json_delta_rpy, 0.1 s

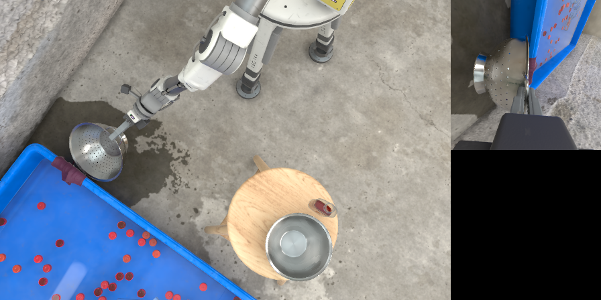R 632 -234 242, 79 -34 -51, 55 4 83, 5. Camera 612 201 1438, -12 -9 -99, -57 82 -1

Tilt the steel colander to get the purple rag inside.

{"arm": {"position": {"x": 6.5, "y": 0.2, "z": 0.0}, "grip": 0.00}}
